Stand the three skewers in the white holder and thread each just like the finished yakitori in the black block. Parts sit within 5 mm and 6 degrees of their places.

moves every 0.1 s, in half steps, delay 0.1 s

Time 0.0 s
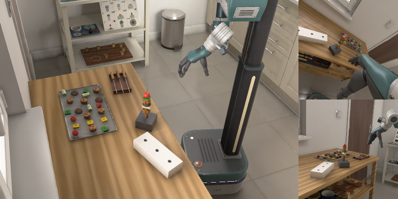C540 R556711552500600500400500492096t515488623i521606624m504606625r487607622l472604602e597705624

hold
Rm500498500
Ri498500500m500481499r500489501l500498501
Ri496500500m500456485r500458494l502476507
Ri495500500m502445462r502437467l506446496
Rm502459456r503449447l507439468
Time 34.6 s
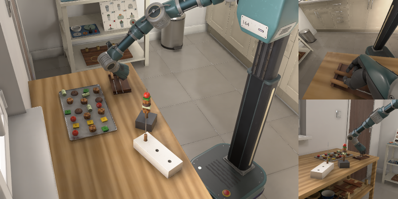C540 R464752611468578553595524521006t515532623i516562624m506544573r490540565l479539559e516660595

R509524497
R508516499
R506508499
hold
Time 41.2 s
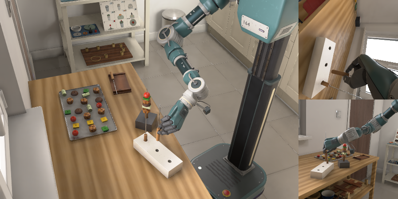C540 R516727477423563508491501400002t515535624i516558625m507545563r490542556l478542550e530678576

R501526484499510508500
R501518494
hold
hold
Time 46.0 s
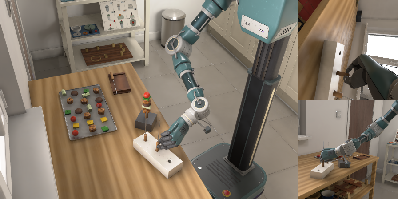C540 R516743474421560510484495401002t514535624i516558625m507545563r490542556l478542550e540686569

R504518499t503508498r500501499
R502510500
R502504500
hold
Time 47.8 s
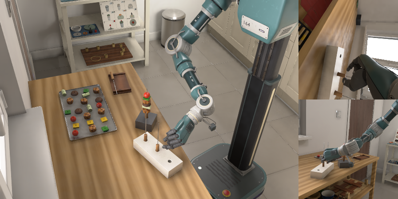C540 R523741476422562507488497401013t515527624i515567625m507544568r490541560l478540555e538686572

R504466572513476482500m499500505r500500504l501499503
R499468577513474482500e443444586
R501468579515474482500
R501468577517474483500l500501501
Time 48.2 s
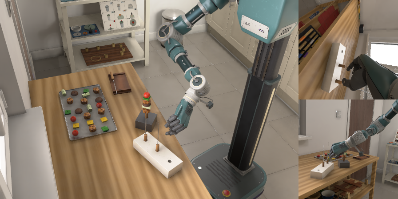C540 R524734490429571500505505400015t515526625i515568625m506543573r490541565l479539558e528678588

R501468577517474481500
R501468577517474483500l500500501
R501468577519476483500
R501468577521476485500
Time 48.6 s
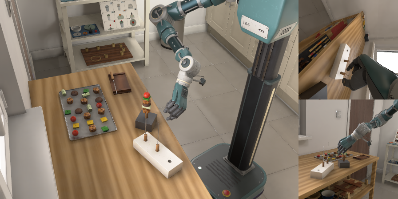C540 R525726508440580496527515405015t515526625i515568625m506543574r490541566l479539559e519660608

R499468575521476485500
R499470577520476487500
R495472576520478487500e497424554
R488476573520478487500
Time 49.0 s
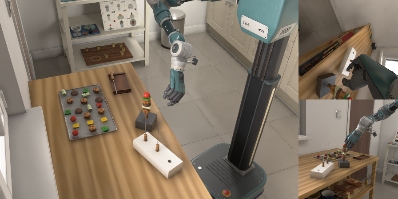C540 R525721522447585497542523412015t515526625i515568625m506543574r490541566l479539560e517649617

R476480569519478485500
R464488567517478483500
R453492563515480482500
R445494560515480482500
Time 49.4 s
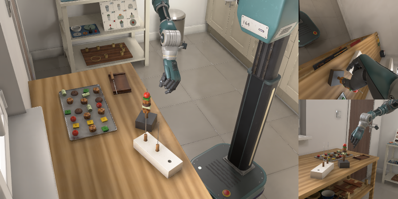C540 R521717536457590500558528424015t515526625i515568625m506543574r490541566l479539560e518636628

R444496557515480480500
R446496558515478480500
R448496558515478480500
R448494558515478482500
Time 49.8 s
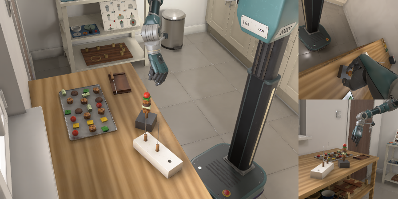C540 R510716549468595504572526436015t515526625i515568625m506543574r490541566l479539560e520632632

R446494556517480485500
R446494556519478485500
R446494556519478485500
R448494558520478487500e483496471
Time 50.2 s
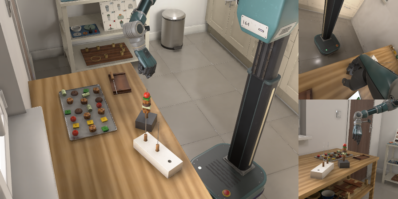C540 R498715561479597510584523450015t515526625i515568625m506543574r490541566l479539560e520632631

R448496558520478487500
R446494556522478490500
R448494556522478490500
R448494556522478492500
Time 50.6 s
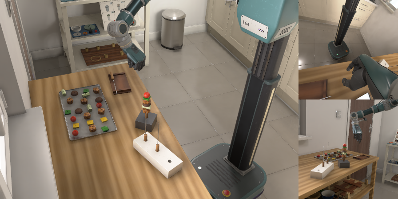C540 R487714573486597520592520467015t515526625i515568625m506543574r490541566l479539560e516631625

R448496556524478492500
R448496554523478494500
R448494554523478494500
R448494556523478496500e486504451
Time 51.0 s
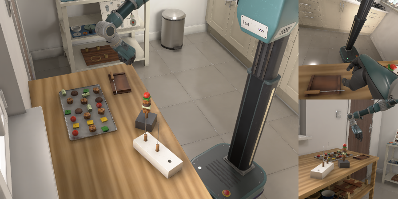C540 R476713585487594532597518486015t515526625i515568625m506543574r490541566l479539560e513633617

R450494556525476496500e483506444
R450494554525476498500
R451496552525476498500
R455496551522478500500
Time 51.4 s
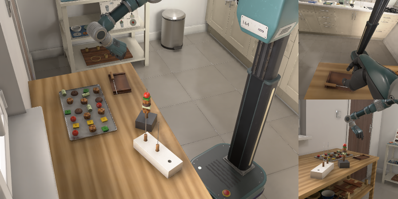C540 R464713598484588545599516504015t515526625i515568625m506543574r490541566l479539560e510634607

R462496544520480501500
R472496534514486502500
R484496522510490502500
R494498509
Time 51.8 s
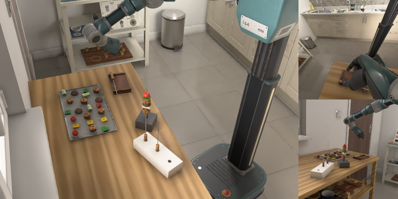C540 R455712607478582553597514519015t515526625i515568625m506543574r490541566l479539560e509637600

hold
R504498501
hold
hold
hold
